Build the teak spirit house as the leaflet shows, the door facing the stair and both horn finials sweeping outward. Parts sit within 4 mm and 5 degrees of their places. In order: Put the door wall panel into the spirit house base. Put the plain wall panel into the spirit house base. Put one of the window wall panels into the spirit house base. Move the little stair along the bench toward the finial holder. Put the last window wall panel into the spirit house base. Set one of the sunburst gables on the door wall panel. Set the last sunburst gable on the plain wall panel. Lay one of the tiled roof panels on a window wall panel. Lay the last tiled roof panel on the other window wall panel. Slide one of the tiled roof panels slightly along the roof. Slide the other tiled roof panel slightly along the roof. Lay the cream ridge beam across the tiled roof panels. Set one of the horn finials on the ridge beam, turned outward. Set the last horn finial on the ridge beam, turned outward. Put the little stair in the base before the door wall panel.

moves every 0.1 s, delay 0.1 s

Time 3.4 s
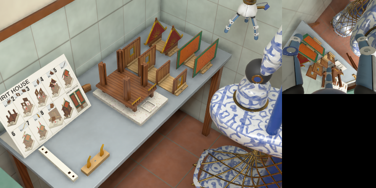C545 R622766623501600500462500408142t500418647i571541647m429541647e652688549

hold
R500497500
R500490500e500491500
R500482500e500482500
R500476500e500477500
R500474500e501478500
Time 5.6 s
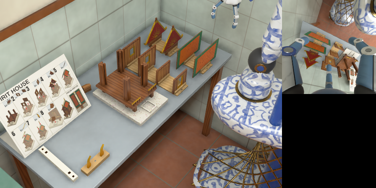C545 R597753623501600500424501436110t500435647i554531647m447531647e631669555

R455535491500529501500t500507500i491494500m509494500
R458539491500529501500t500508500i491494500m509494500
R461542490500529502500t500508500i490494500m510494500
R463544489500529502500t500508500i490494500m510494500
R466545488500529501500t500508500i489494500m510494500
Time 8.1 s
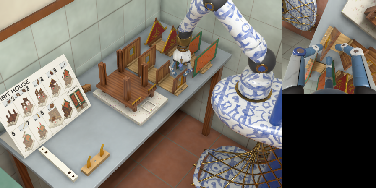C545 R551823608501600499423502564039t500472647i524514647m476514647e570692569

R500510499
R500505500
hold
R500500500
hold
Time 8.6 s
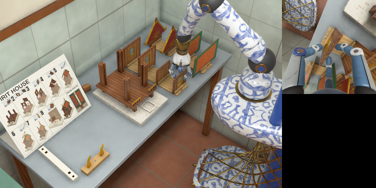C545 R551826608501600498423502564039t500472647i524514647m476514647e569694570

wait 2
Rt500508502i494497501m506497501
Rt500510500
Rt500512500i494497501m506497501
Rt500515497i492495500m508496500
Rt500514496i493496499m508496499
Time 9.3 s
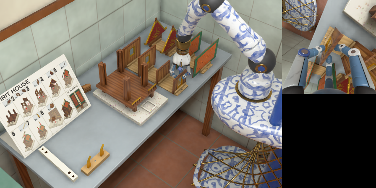C545 R551826608501600498423502564024t500483647i519511648m481511648e569694570

Rt500515495
Rt500516493i493495497m507495497
Rt500516493i491492496m508491496
Rt500516492i491488494m509488494
Rt500516492i491485494m508484494
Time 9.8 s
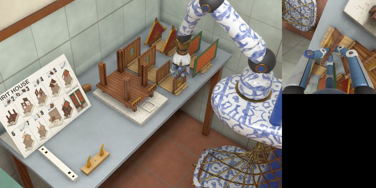C545 R551826608501600498423502564012t500493646i513511648m487512648e569694570

Ri492483493m508483493
hold
R500498500
R500491500
R499482500
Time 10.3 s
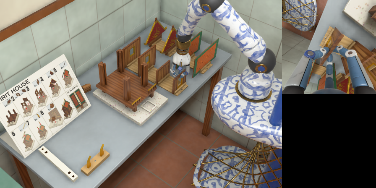C545 R551825608501600498423502564012t500492647i514510648m487510648e569694570

R495470496499500501500
R490460492
R484453487499500501500
R478451484498500502500
R474451483497500502500e519485479
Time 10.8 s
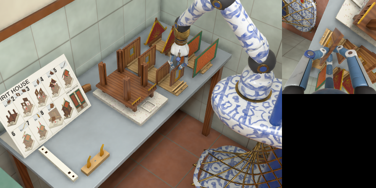C545 R545804603499600497423501564012t500492647i513510648m487510648e579683560

R472452483497500501500
R468453482498500501500
R465455482498500501500
R462458483498500501500
R459460483
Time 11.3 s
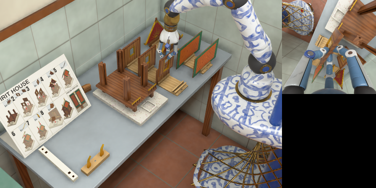C545 R528780594496600494423501564012t500492647i513510648m487510648e585679552

R455465483
R453470483
R451478484
R452486487
R460496491
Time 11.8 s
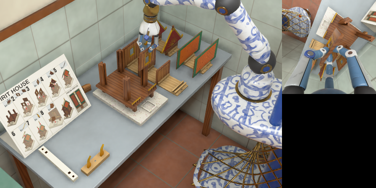C545 R504766586497600494423502564012t500492647i513510648m487510648e575686550

R470504494
R483508497
R493510499
hold
R500502500
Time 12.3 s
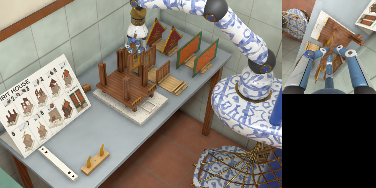C545 R496769585497600493423502564012t500492647i513510648m487510648e568691551

R500500500500500501500
hold
hold
R499505501
R498510502500500499500
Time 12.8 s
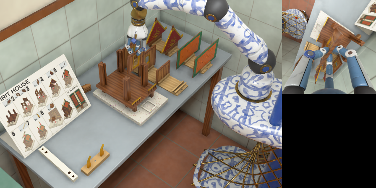C545 R496770585496600493423501564012t500492647i513510648m487510648e568691551

R499511502
R500508501e495504498
R502506501
R502505502
R501505501501500499500
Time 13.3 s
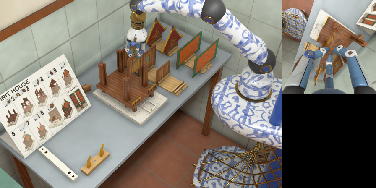C545 R496775586497600493423502564012t500492647i513510648m487510648e566693551

R499506499
R497508497503500498500
R497508497504500497500
R498505497
R499502498
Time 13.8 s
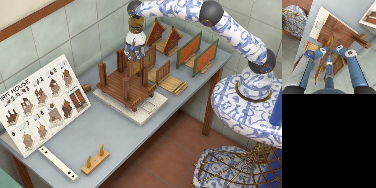C545 R495778585501600497423502564012t500492647i513510648m487510648e564696549

hold
hold
R500506500
R500515500
R500529500
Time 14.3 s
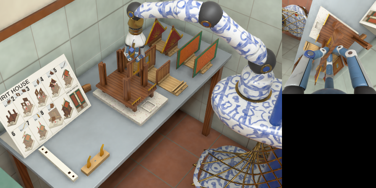C545 R495781585501600497423502564012t500492647i513510648m487510648e563696549

R500540500
R500545500501500499500
R500545500
R501540499
R501532500
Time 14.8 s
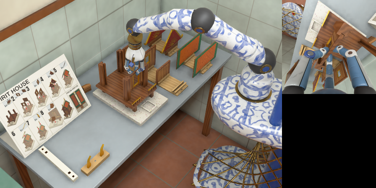C545 R495803584502600498423503564012t500492647i513510648m487510648e557704549

R501521500e493510498
R501513500
R501505499
hold
hold
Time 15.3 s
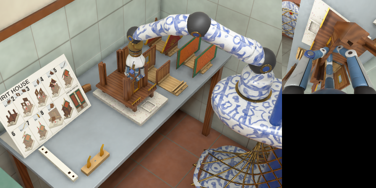C545 R495809584501600498423502564012t500492647i513510648m487510648e555707549

Rt500509496i495493497m505493497
Rt500501500i500500501m501500500
Rt500499500i501500500m499500500
Rt500498500i502500500m498500500
Rt500498499i503500499m497500499
R500499500t500497500i503500500m496500500
R500492500t500489499i508502499m492502499
R501482501t500485500i513504498m486504499
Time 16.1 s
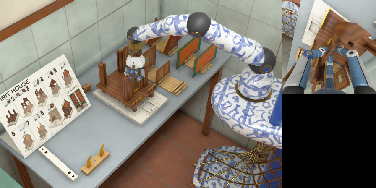C545 R495810584502600498423502564019t500488647i516513648m484512648e555707549

R503466503t500486500i513504498m487504499
R507455508t500491500i507502499m494502499
R515456519i500499500m501500500
R523465530m503498500
R530480539
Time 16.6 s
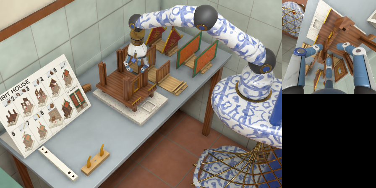C545 R499791590501600498423502564043t500472647i527515646m474515646e563697551

R534494542i498499500
R535508543m501500500e506495517
R534519542
R532528538501501500500
R531533535
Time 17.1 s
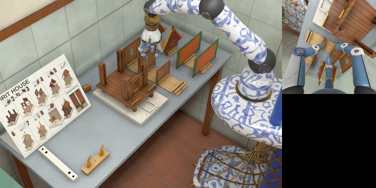C545 R516793611501600498423502564040t500472647i524514646m476514647e566694561

R528537531
R525539526
R519537520
R514531513
R508522507
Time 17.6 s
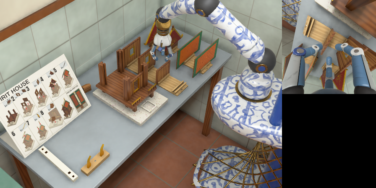C545 R529812625501600498424502565040t500472647i524514646m476514647e563701572

R503514502
R500507500
hold
hold
hold
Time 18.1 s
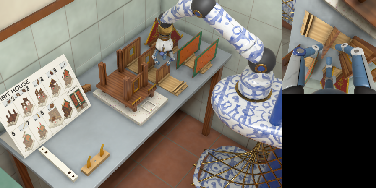C545 R530818626501600498424502565040t500472647i524514646m476514647e562702574

R500505500
R500512500
R499519500
R499521500501499500500
R500518500
R500511500
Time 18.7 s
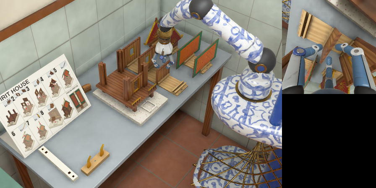C545 R530826626501600499423502564040t500472647i524514646m476514647e559707576

R500505500500500500500
Re497503497
hold
hold
Rt500510500i494497501m507496501
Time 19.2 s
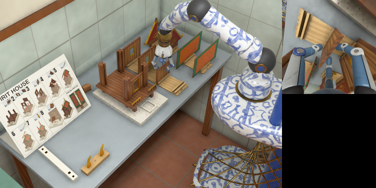C545 R530828626501600499423502564040t500472647i524514646m476514647e558709576

Rm506496501
Rt500511500i494497501m506496501
Rt500513498i493496500m507495500
Rt500514497i492496499m507496499
Rt500514496
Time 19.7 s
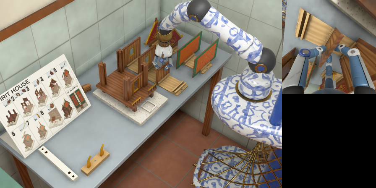C545 R530828626501600499423502564019t500487646i517510647m483509648e558708576

Rt500515495i494496499m507496498
Rt500515493i493493497m509492496
Rt500516492i493489496m509490495
Ri493486495m509486494
Ri493483493m508483493
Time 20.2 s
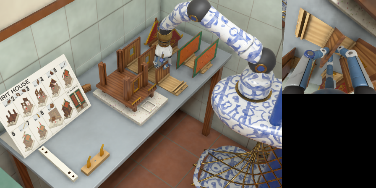C545 R530828626501600499423502564012t500493646i513511648m487511648e558708576

Ri492483493
R500499500
R500492500
R500482500
R501467500
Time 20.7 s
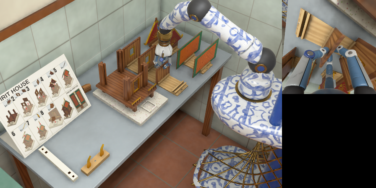C545 R530826626501600499423502564012t500492647i513510648m487510648e559708575

R501455500499500500500
R500446500498500501500
R500444498498500501500
R499444495498500501500
R496444490498500501500
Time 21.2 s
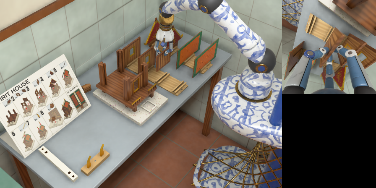C545 R530798625499600497423501564012t500491647i513510648m487510648e570693569

R494445485498500500500
R492448480497500500500e516484483
R488454474
R485461469498500501500
R485473468498500501500
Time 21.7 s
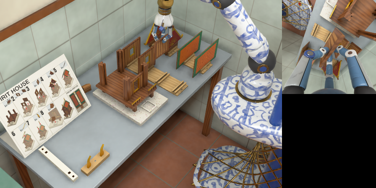C545 R525773613497600494423502564012t500491647i513509648m487510648e579684561

R487485471
R489496479
R493501487499500500500
R498502494
R500501498
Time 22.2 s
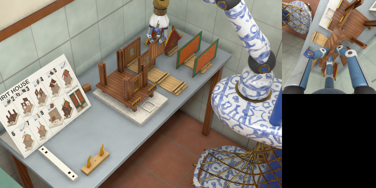C545 R520770604497600493423502564012t500491647i513509648m487510648e580682557

hold
hold
hold
B503501500
B510502500
B517503500
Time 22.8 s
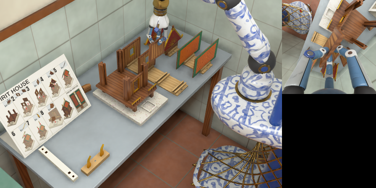C545 R519770604497600493423502564012t500491647i513509648m487510648e578682557

B523504500
B529505500
B534506500
B538507500
B541507500
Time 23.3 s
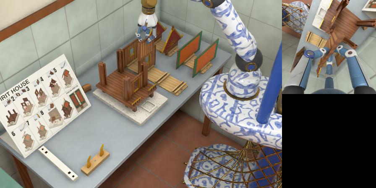C545 R505770607497600493423502564012t500491647i513509648m487510648e567682560

B543508500
B545508500
B544508500
B542507500
B539507500
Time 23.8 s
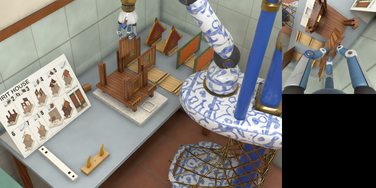C545 R481770613497600493423502564012t500491647i513509648m487510648e541682566

B535506500
B530506500
B524504500
B517503500
B510502500
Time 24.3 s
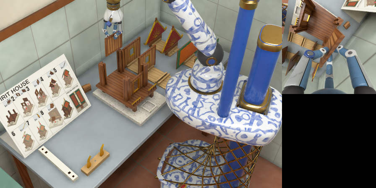C545 R467770616497600493423503564012t500491647i513509648m487510648e527682569

hold
hold
hold
hold
hold
R499495497
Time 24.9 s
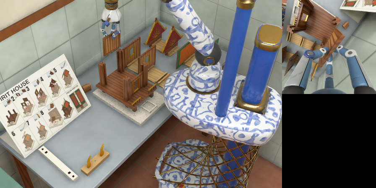C545 R466770616497600493423502564012t500491647i513509648m487510648e526682569

R497492493
R496496489499500501500
R495504488
R497509492499500501500
R499509497
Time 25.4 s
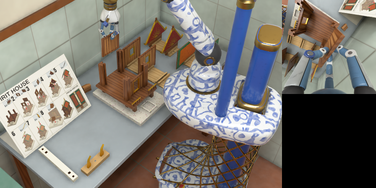C545 R464769612496600492423502564012t500491647i513509648m487510648e526682568

R500505500
hold
hold
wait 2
R502503499502500500500
R504506498504501501500
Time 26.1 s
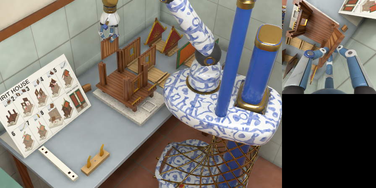C545 R464772611496600492423502564012t500491647i513509648m487510648e526682567

R503507498
R502506500502500500500
R501506502
R502505502
R501505500
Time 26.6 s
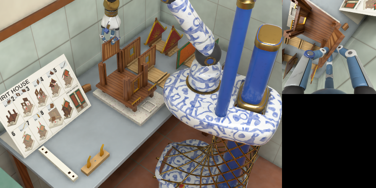C545 R465775611495600496424499565012t500491647i513509648m487510648e527682566

R500506499501500499500
R498508497503500498500
R497508496504500497500
R498505497
R499502499
